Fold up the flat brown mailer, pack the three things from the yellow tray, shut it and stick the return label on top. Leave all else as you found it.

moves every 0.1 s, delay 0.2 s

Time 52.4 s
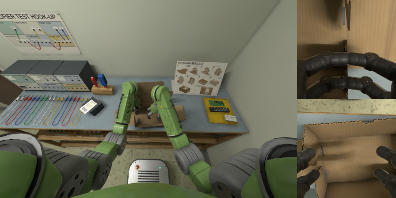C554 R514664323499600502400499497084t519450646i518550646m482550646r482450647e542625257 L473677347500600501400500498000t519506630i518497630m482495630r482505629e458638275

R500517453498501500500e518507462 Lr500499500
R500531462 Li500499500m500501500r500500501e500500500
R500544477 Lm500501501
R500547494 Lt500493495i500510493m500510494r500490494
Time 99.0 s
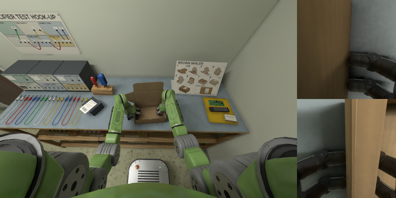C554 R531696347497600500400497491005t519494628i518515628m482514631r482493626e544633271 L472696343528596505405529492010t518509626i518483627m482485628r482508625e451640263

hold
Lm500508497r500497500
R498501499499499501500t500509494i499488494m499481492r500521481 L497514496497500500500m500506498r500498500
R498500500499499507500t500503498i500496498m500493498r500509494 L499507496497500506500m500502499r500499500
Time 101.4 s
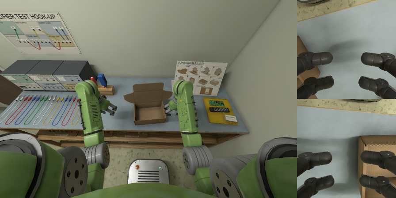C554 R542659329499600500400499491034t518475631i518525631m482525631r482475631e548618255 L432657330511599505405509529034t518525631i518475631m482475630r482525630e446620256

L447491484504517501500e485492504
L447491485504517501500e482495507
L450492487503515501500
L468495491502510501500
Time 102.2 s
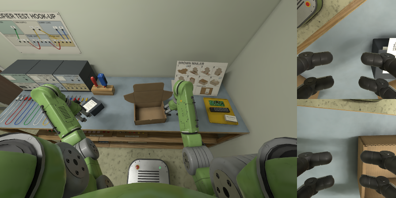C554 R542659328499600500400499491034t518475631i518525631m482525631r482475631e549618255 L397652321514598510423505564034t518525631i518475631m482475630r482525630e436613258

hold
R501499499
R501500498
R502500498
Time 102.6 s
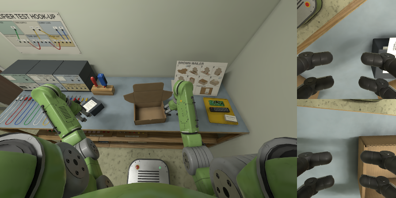C554 R542659328499600500400499491034t518475631i518525631m482525631r482475631e548618255 L397651321513599510423504564034t518525631i518475631m482475630r482525630e436613258

hold
R501499499
hold
B502497500
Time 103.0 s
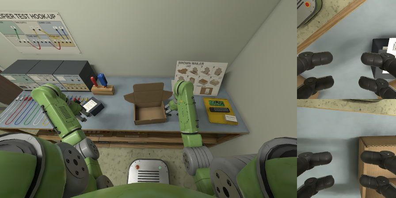C554 R543659328499600500400499491034t518475631i518525631m482525631r482475631e548618254 L397651321513599510423504564034t518525631i518475631m482475630r482525630e436613258

B509487500
B518473499
B526461499
B529455499
B530455499
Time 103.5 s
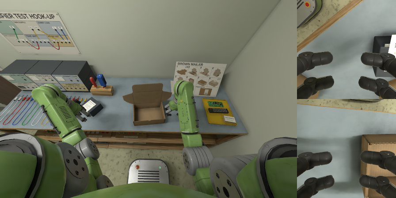C554 R544658329500600500400500491034t518475631i518525631m482525631r482475631e552618257 L399652322514598510423504564034t518525631i518475631m482475630r482525630e439613260

B526461499
B519472499
B508487500
hold
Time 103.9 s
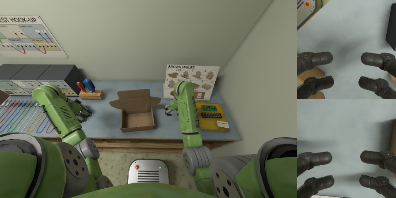C554 R542659328499600499400499491034t518475631i518525631m482525631r482475631e548618255 L397651321513599509423504564034t518525631i518475631m482475630r482525630e436613258

hold
hold
hold
hold
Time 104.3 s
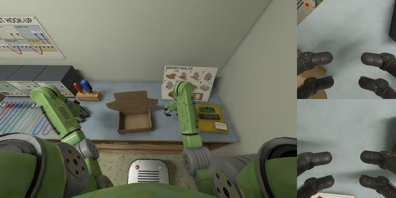C554 R542659327499600500400499491034t518475631i518525631m482525631r482475631e548618254 L397651320514599510423504564034t518525631i518475631m482475630r482525630e436613258

hold
hold
hold
hold
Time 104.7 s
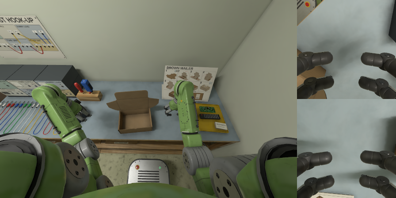C554 R543659328499600500400499491034t518475631i518525631m482525631r482475631e548618254 L397651321513599510423504564034t518525631i518475631m482475630r482525630e435613258

R499499498t500499502i500501502m500502502r500499502
Rt500490509i500510509m500511509r500489509
Rt500477515i500528516m500528516r500472516
Rt500461514i500541514m500541514r500459514
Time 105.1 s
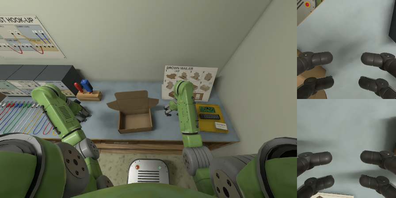C554 R543659328499600500400499491035t518475631i518525631m482525631r482475631e549618255 L397651321514599510423504564034t518525631i518475631m482475630r482525630e436613258

Rt500463507i500537506m500537506r500463506
Rt500475501i500523500m500523500r500477500
Rt500489499r500491499
hold
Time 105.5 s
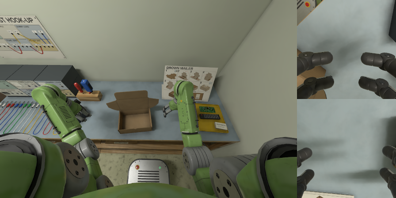C554 R543659328499600500400499491099t518444647i518559648m482559648r482441648e548618254 L397651321513599510423504564034t519525631i518475631m482475630r482525630e436613258

hold
R480505495500493500500t500508500i500494500m500494500r500506500
R463511490500485500500t500513500i500489500m500488500r500511500
R467515489500481500500i500488500m500488500r500512500
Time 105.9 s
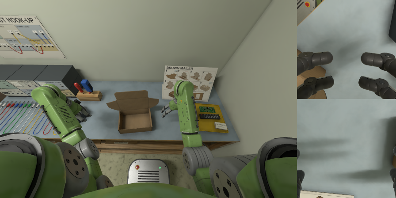C554 R543659328499600500400499491126t518426647i518574647m482574646r482426647e548618255 L397651321513599510423504564034t518525631i518475631m482475630r482525630e436613258

R488515492501481500500t500508500i500489500m500489500r500511500
R517511498501481501500t500505500i500489500m500488500r500511500
R542506504500481501500t500504500i500489500m500488500r500511500
R554503507500481501500t500505500i500489500m500488500r500511500
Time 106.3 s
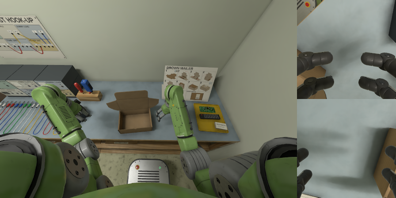C554 R532664325500600499404500471108t518439647i518563647m482562647r482438647e547621252 L397651321513599510423504564034t518525631i518475631m482475630r482525630e436613258

R556502508500481500500t500506500i500489500m500488500r500511500 L502499500
R555501507501482499500t500508500i500489500m500488500r500511500
R555501507501482499500t500508500i500489500m500488500r500511500
R555501507501481499500t500509500i500489500m500495500r500511500
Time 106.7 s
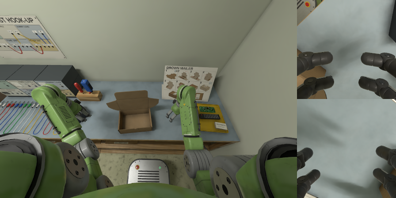C554 R550666328498600500418498443086t518446647i518548647m482547647r482452647e550620252 L397651321513599510423504564034t518525631i518475631m482475630r482525630e436613258

R555501508500481499500t500509500i500495500m500495500r500505500
R555501508500481499500t500509500i500495500m500496500r500505500
R555501508501481499500t500510500
R556501508501481499500t500507498i500485497m500487497r500514497e519490518
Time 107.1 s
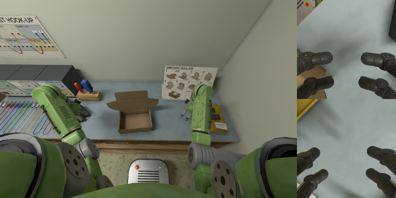C554 R570667330498600500433499426066t518455647i518537647m482537647r482463647e555617257 L397651321513599510423504564034t518525631i518475631m482475630r482525630e436613258

R555500507501481499500t500501500i500499500m500499500r500501500e521488519 Le500500500
R555500507501482499500t500501500
R554501507501482498500i500506501r500494501
R554502508501481498500
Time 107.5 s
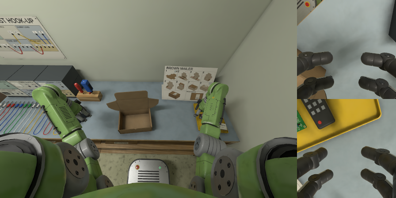C554 R595669334498600500459499409045t518466646i518527646m482528645r482472646e562614265 L397652321513599510423504564034t518525631i518475631m482475630r482525630e436614258

R552506508501481499500
R544518506501481499500
R532527504501483499500
R516521502501489499500
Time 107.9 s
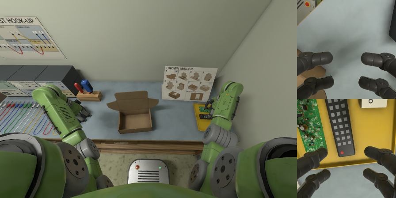C554 R614670337499600500481499402051t518466647i518533647m482533647r482467647e574610274 L397652321513599510423504564034t518525631i518475631m482475630r482525630e436614258

R506507500
hold
hold
hold
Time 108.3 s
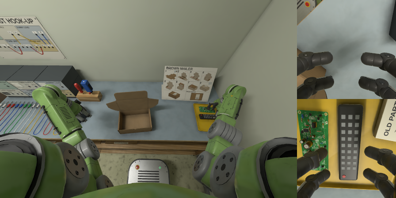C554 R625679338499600500501500400051t518466647i518533647m482533647r482467647e579611277 L397652321513599510423504564034t518525631i518475631m482475630r482525630e435614258

hold
R499499500
R499499501
hold
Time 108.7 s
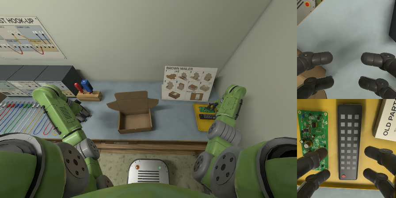C554 R625678339499600500501500400051t518466647i518533647m482533647r482467647e579611277 L397652321513599510423504564034t518525631i518475631m482475630r482525630e436614258

hold
hold
R501514495500502500500
R503528492500505500500
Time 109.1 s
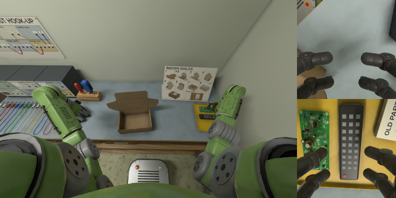C554 R625678339499600500501500400051t518466647i518533647m482533647r482467647e579611277 L397652321513599510423504564034t518525631i518475631m482475630r482525630e435614258

R502532493
R501524498
R500516499
R500509499
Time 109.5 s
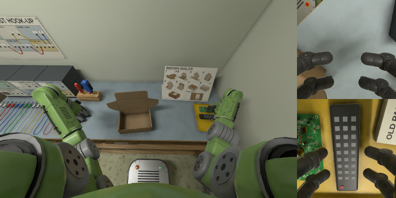C554 R625687337499600500496500400051t518466647i518533647m482533647r482466647e579615277 L397652321513599510423504564034t518525631i518475631m482475630r482525630e435614258

hold
hold
hold
hold
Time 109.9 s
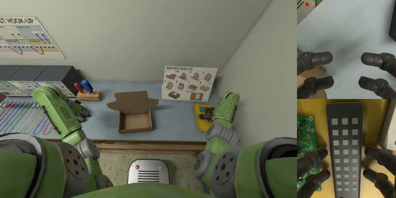C554 R626692337499600500496500400051t518466647i518533647m482533647r482466647e579617277 L397652321513599510423504564034t518525631i518475631m482475630r482525630e435614258

Rt500503500i500497500m500497500r500503500
Rt500506500i500495500m500495500r500505500
Ri500495500m500495500r500505500
Rt500506500i500495500m500495500r500505500
Rt500503500i500495500m500495500r500505500
